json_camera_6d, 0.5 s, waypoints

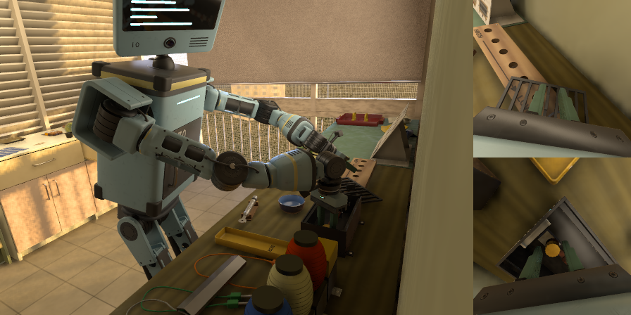R 289 218 993, 5 95 32, -49 -26 83, 40. L 469 43 1268, 80 50 34, 20 30 -93, 26. Base. Camera 609, -6 -95 -32
{"right": {"position": [0.289, 0.218, 0.993], "rotation": [-0.869, 0.200, -0.452, -0.491, -0.258, 0.832], "gripper": 0.040}, "left": {"position": [0.469, 0.043, 1.268], "rotation": [0.570, -0.810, -0.139, 0.202, 0.302, -0.932], "gripper": 0.026}, "base": [0.000, 0.000, 0.000]}

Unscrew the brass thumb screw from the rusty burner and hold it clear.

{"right": {"position": [0.290, 0.217, 0.993], "rotation": [-0.868, 0.203, -0.453, -0.493, -0.257, 0.831], "gripper": 0.000}, "left": {"position": [0.469, 0.043, 1.268], "rotation": [0.567, -0.811, -0.140, 0.202, 0.302, -0.932], "gripper": 0.025}, "base": [0.000, -0.001, 0.000]}
